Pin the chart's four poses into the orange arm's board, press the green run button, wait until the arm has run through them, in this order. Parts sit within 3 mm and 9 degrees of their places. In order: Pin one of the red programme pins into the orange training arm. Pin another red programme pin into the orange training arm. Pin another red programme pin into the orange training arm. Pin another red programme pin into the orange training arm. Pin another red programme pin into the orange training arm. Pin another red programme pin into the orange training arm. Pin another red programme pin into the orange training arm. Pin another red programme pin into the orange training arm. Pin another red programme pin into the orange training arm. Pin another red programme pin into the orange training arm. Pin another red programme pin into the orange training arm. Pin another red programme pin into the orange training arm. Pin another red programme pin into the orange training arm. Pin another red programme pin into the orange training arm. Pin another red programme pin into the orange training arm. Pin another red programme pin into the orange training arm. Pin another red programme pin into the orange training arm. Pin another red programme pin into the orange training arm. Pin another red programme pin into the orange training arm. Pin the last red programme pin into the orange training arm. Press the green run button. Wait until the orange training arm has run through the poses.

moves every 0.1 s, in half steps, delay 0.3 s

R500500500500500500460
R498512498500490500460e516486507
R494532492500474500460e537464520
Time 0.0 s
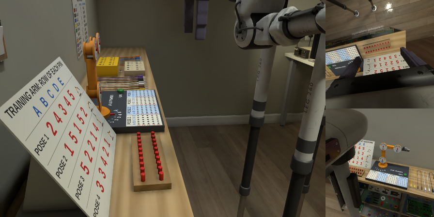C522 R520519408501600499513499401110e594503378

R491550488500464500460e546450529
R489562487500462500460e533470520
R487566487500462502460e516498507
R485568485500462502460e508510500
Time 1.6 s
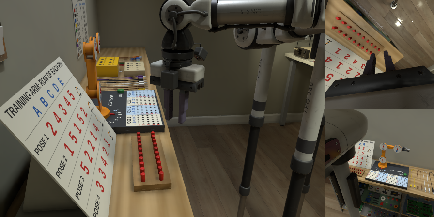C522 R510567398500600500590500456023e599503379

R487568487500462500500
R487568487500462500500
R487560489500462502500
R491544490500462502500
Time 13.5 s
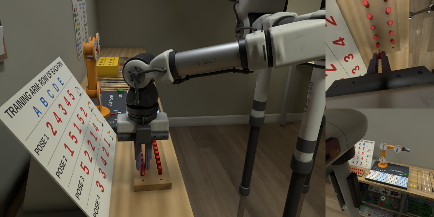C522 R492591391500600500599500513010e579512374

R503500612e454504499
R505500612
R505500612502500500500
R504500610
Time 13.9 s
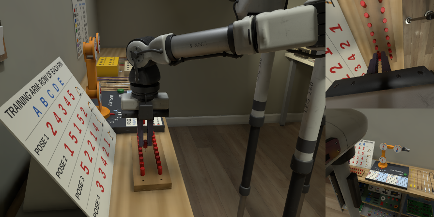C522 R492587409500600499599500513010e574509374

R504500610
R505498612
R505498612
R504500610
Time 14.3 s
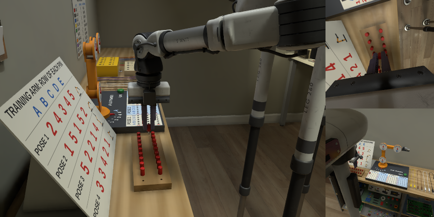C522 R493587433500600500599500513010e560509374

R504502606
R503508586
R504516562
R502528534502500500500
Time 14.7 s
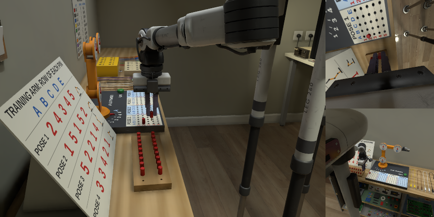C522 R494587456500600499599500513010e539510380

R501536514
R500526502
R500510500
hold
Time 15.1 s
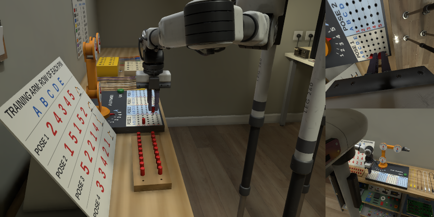C522 R494590470500600500599500513010e524512386

hold
R500502498
R500506498
R500512500
R500516500
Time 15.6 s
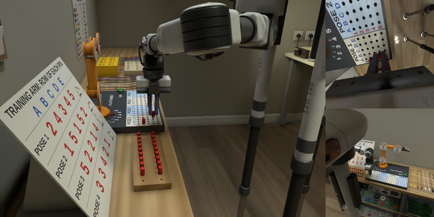C522 R494593470500600500599500513010e523514387

R500520500
R500520500
R500514500
hold
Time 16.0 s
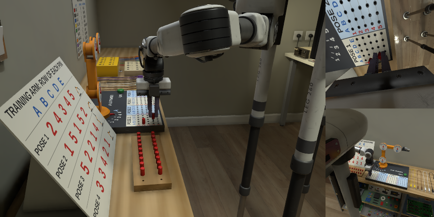C522 R494596470500600500599500513010e523515387

hold
R500504500500500500514
hold
hold
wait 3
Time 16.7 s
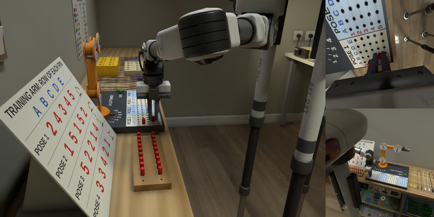C522 R494598470500600500599500513010e523517387

R500488500
R500466500
R501460486e521480489
R502470464e545486473
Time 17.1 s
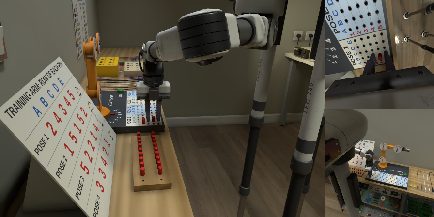C522 R494599470500600500599500513024e523517387

R504484434
R509494407
R512500393
R512500389
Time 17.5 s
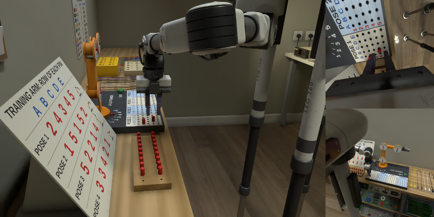C522 R495592467500600500599500513024e527514384

R509500387
R509500387e611494481
R511502387
R511502387
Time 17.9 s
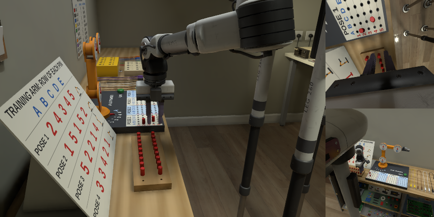C522 R497591446500600500599500513024e551510376

R509500387498500500500
R509500387
R510502397
R509506415
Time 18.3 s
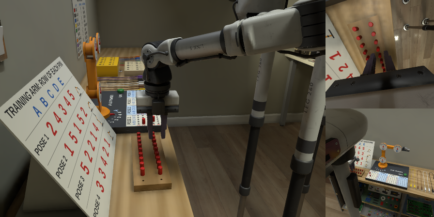C522 R499591422500600501599500513024e573509374

R507512444
R502520474
R500518492
hold
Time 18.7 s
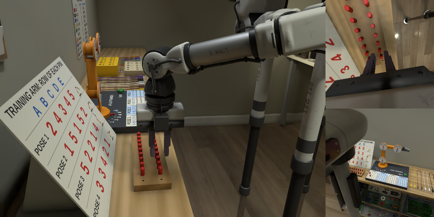C522 R501592400500600501599500513024e585508375

hold
hold
R502514500
R502526500
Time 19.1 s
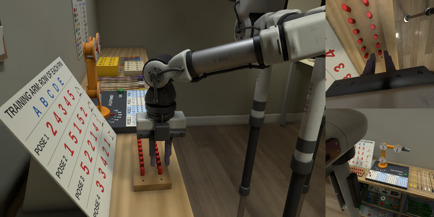C522 R501595397500600500599500513024e586509375

R500526502
R500516500
R500508500
hold
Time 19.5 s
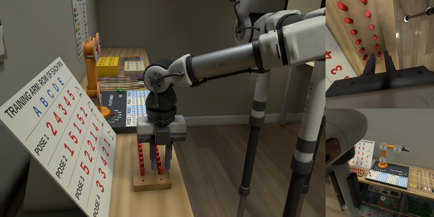C522 R502598397500600500599500513024e585511375

hold
R500500500500500500476
hold
hold
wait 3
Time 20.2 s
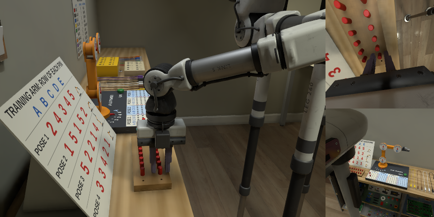C522 R502600397500600500599500513024e585512374

hold
hold
R500476500e508492502
R500450502e508478506
R497438516e502466506
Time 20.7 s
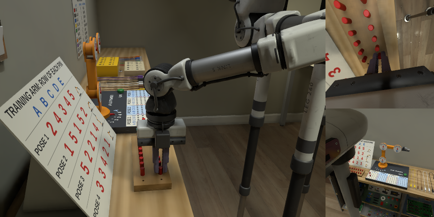C522 R502600397500600500599500513010e585512374

R494442538500500500500e490470505
R488464567
R485488593
R484500605
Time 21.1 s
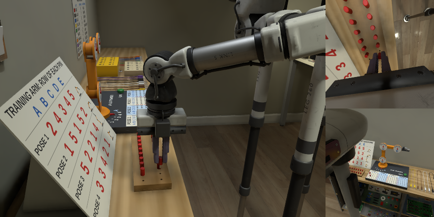C522 R502591398500600500599500513010e586508375

R484500605
R484500605
R484500605
R484500605502500500500
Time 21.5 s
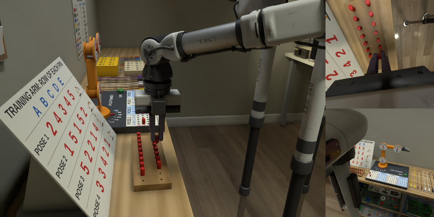C522 R499587416500600500599500513010e576505375

R484500605
R484500605
R484500605
R484500605
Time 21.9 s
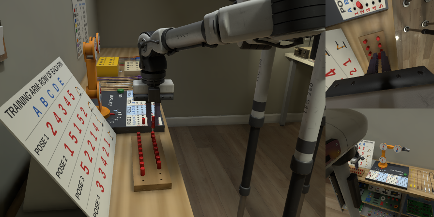C522 R495587438500600499599500513010e557505376

R484502601
R487508583
R491516559
R496528532
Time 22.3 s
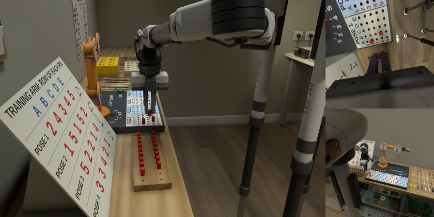C522 R492587460500600500599500514010e533506383

R499536512
R500526502
hold
R500500500
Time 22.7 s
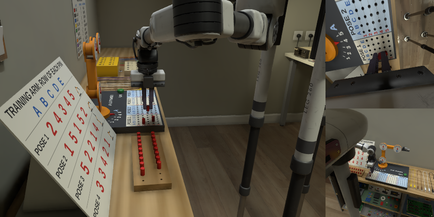C522 R490590474500600500599500514010e519509391

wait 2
R500502500
R500506502
R500510502
R500514500
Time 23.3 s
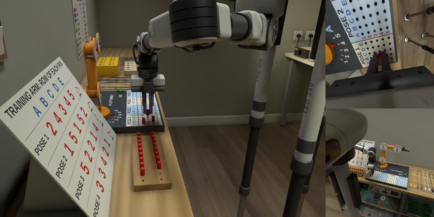C522 R489593474500600500599500513010e518511391

R500520500
R500520500
R500514500
hold
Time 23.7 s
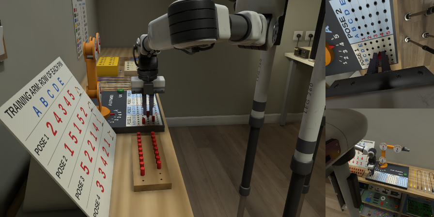C522 R489595474500600500599500513010e517512391

hold
R500504500500500498514
hold
hold
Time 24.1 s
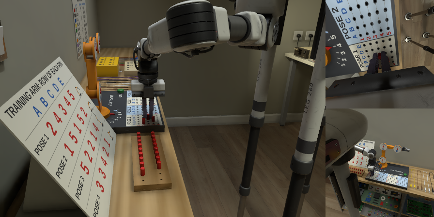C522 R489598474500600500599500514010e517514391

hold
hold
hold
R500488500
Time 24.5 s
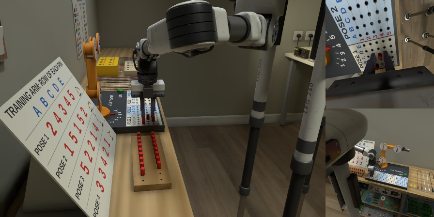C522 R489598474500600500599500514024e517514392

R500468500e506488498
R501460486e521484487
R500470464
R500484436
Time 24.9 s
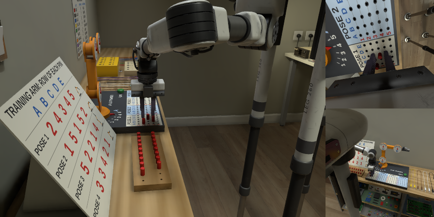C522 R489597474500600500599500514024e517513391

R501494414
R500500402
R500500398500500502500
R500500396
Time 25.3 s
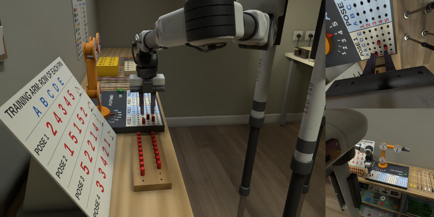C522 R490591465500600500599500514024e525510386

R502500396
R502500398
R502500398
R500502398e568502490
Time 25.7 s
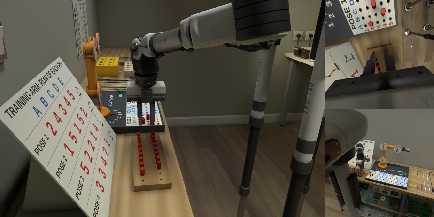C522 R490591443500600500599500513024e545507378

R502502398e564506492
R502502398498500500500
R502500396
R502502406
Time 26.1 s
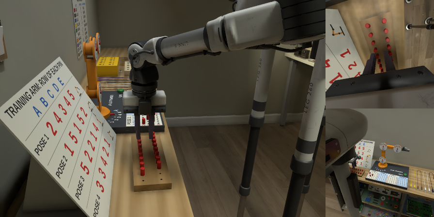C522 R490591421500600501599500513024e563506375

R501506420
R501514446
R500520474
R500518492
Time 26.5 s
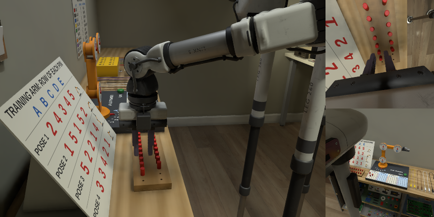C522 R491591400500600501599500513024e574507374

hold
hold
hold
hold
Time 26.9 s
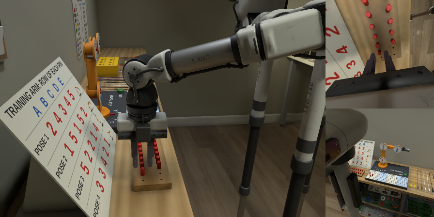C522 R491595395500600500599500513024e575509374

R500514500
R500526502
R498526502
R500516500
R500508500
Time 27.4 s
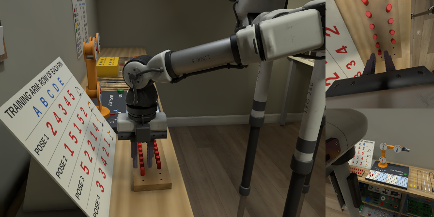C522 R491596395500600500599500514024e575509374

hold
hold
R500500500500500500476
hold
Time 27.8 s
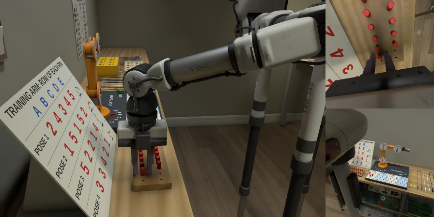C522 R491600395500600500599500514024e574512373

hold
hold
hold
hold
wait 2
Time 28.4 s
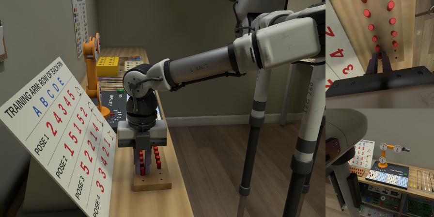C522 R491600395500600500599500514010e574512373

R500474500
R500450502
R501438516
R500444538
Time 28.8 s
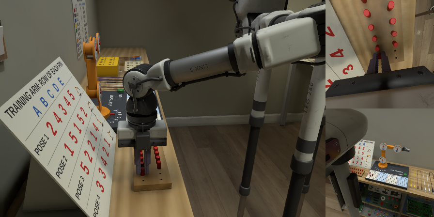C522 R491599395500600500599500514010e574512373

R502466572
R502488600
R503498614
R503500616
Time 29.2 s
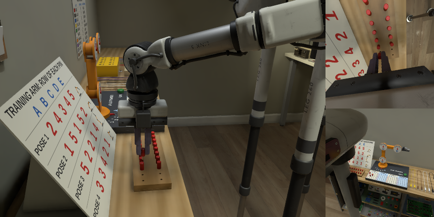C522 R491587401500600500599500514010e575505374

R503500616
R503500616
R505500614e415510515
R505500614
